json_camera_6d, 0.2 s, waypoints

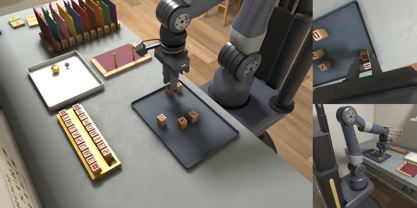R 42 -64 794, 0 68 73, -52 -63 58, 26. Base. Camera 1390, 0 -68 -74
{"arm": {"position": [0.042, -0.064, 0.794], "rotation": [-0.856, 0.377, -0.353, -0.517, -0.628, 0.582], "gripper": 0.026}, "base": [0.000, 0.000, 0.000]}

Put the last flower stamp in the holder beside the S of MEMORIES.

{"arm": {"position": [0.041, -0.057, 0.801], "rotation": [-0.853, 0.381, -0.357, -0.522, -0.626, 0.580], "gripper": 0.026}, "base": [0.000, 0.000, 0.000]}
